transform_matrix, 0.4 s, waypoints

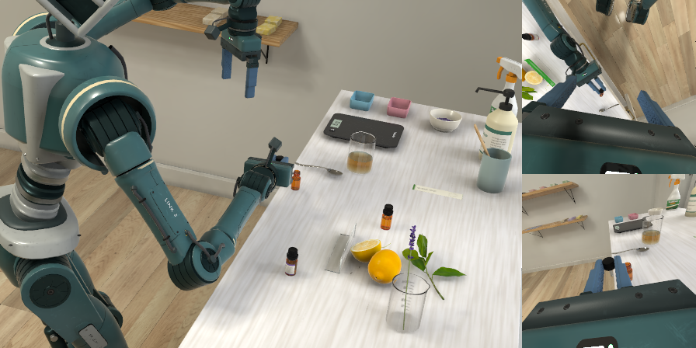R 542 -42 95, 70 70 -14, 71 -70 4, 20. L 415 -35 313, 0 0 -100, 0 100 0, 110. Camera -399 -1580 994, 44 77 -46, 88 -46 8
right matrix: 0.071 0.710 0.700 0.542 0.131 -0.703 0.699 -0.042 0.989 0.042 -0.144 0.095; gripper: 0.020
left matrix: -1.000 0.000 0.000 0.415 0.000 1.000 0.001 -0.035 0.000 0.001 -1.000 0.313; gripper: 0.110

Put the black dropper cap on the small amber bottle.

right matrix: 0.087 0.711 0.698 0.584 0.113 -0.703 0.702 -0.037 0.990 0.018 -0.142 0.092; gripper: 0.000
